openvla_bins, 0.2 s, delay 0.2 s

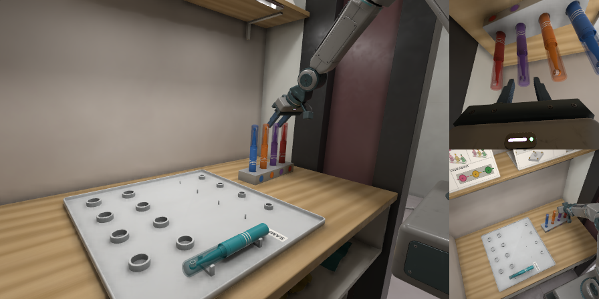R 196 -99 915, -37 57 74, -87 8 -49, 41. Base. Camera 284, 3 -98 -21

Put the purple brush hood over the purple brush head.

134 112 119 128 128 128 94 128 128 128
